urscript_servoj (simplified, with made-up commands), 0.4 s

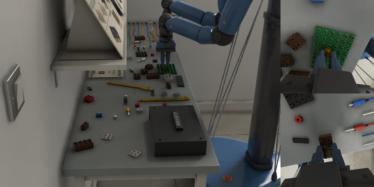R joints 28 -5 112 0 -106 -25, 365 -368 840, 2 -2 -100, -6 -100 2, 24. L joints -45 14 84 0 -97 -44, 396 -99 811, 1 0 -100, -100 -2 -1, 15. Torso joints 707. Base. Camera 575 1743 1505, -3 -91 -42, -100 3 -1
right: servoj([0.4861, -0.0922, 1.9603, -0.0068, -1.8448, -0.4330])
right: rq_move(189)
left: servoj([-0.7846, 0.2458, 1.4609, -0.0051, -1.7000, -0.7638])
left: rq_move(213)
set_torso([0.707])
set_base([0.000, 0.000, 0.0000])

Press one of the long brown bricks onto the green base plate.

right: servoj([0.1593, -0.1170, 2.0621, -0.0104, -1.9241, -0.6927])
right: rq_move(217)
left: servoj([-0.7073, 0.1617, 1.6582, -0.0270, -1.7395, -0.3487])
left: rq_move(170)
set_base([0.000, 0.000, 0.0004])
